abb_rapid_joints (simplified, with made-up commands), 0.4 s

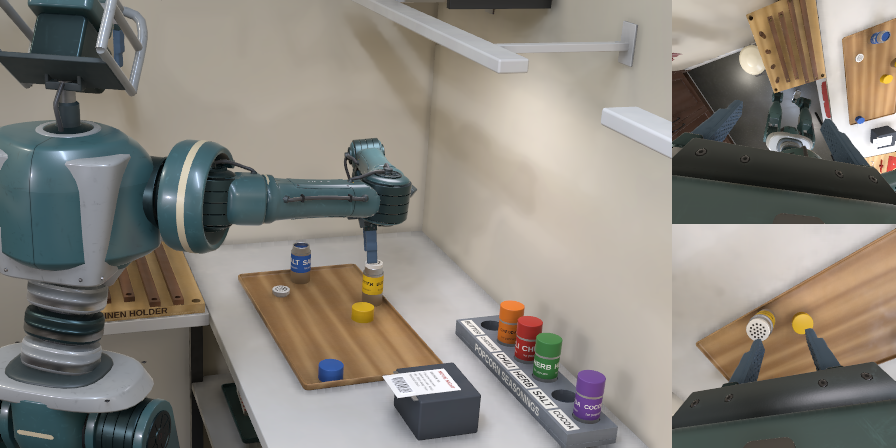R joints 81 58 -83 80 -100 89 -85, 518 -409 140, 2 -9 -100, -96 -29 1, 58. L joints 156 24 -124 81 -34 102 -135, 392 140 517, 0 0 -100, 0 -100 0, 110. Torso joints 462. Base. Camera -1436 -773 933, 91 21 -35, 23 -97 4
T_ROB_R: MoveAbsJ [80.5,58.4,-83.1,80.2,-99.9,88.8,-85.3], v10, fine, tool0;
T_ROB_R: g_MoveTo 58.1;
T_ROB_L: MoveAbsJ [155.8,23.5,-123.6,81.1,-33.7,101.7,-134.9], v10, fine, tool0;
T_ROB_L: g_MoveTo 110.0;
Set_torso [461.7];
Set_base [0.0,0.0,0.0];

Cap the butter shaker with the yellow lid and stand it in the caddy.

T_ROB_R: MoveAbsJ [73.9,64.8,-86.6,94.0,-108.8,79.9,-86.8], v200, fine, tool0;
T_ROB_L: MoveAbsJ [155.8,23.6,-123.6,81.2,-33.7,101.7,-134.9], v10, fine, tool0;
Set_base [0.2,0.0,0.0];
